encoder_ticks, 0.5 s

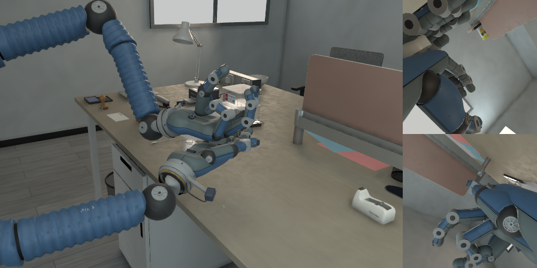R joints 54 -14 140 44 146 37 -113, 833 333 352, 16 49 86, 26 82 -52, 46, tips 92 165 119, 46 229 154, 8 246 161, -31 236 150. L joints 115 39 26 100 -52 73 162, 853 330 409, 46 -21 86, -82 26 51, 64, tips 27 -30 198, 42 -120 200, 11 -120 199, -18 -64 107. Torso joints 178. Camera 968 -557 625, -21 91 -37, 97 23 2
2664,1885,3638,2548,3704,2473,766,46,92,165,119,46,229,154,8,246,161,-31,236,150,3361,2495,2346,3189,1457,2880,3886,64,27,-30,198,42,-120,200,11,-120,199,-18,-64,107,178

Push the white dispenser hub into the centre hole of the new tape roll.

2672,1895,3620,2582,3706,2435,825,44,92,165,119,46,229,154,8,242,165,-31,228,159,3297,2483,2356,3134,1421,2938,3900,63,27,-30,198,42,-120,200,11,-120,200,-18,-64,106,178
